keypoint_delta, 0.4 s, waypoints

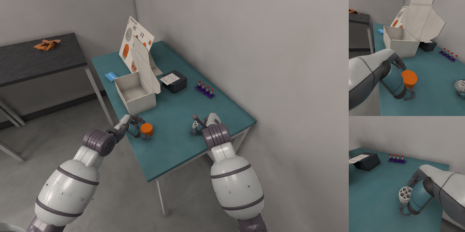R 124 655 515, -41 82 39, 69 0 72, 53, tips 21 8 153, 21 108 155, 9 55 88. L -145 642 486, 66 71 24, 35 -1 -94, 54, tips 22 -7 153, 21 -110 155, 9 -54 90. Base. Head 7 48. Camera 677, 0 75 66, 100 0 0

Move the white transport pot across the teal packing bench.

R513463494496500497502500503t500499500i500501500m500500505 L488466493507498488497498514t500509500i500491500m500499502 B500500500 E500500
